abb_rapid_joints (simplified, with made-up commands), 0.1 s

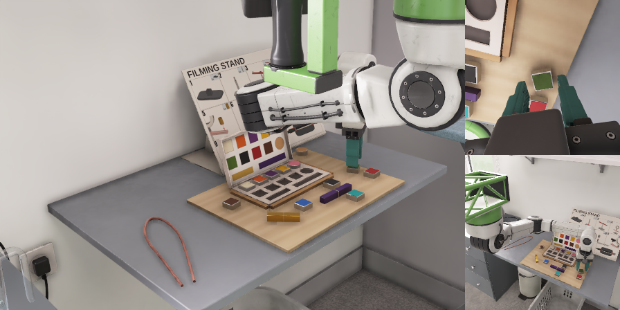R joints -8 73 87 88 -73 -92 -108, 721 -317 46, 0 0 -100, 48 -88 0, 41. Torso joints 374. Base. Camera -84 725 609, 72 -58 -39, -65 -76 -5
MoveAbsJ [-7.9,73.3,87.3,87.9,-73.1,-92.1,-108.2], v10, fine, tool0;
g_MoveTo 41.3;
Set_torso [373.7];
Set_base [0.0,0.0,0.0];

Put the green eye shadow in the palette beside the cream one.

MoveAbsJ [-7.9,72.4,87.9,87.4,-72.3,-91.4,-107.4], v60, fine, tool0;
g_MoveTo 33.3;
Set_base [-0.1,0.0,0.0];
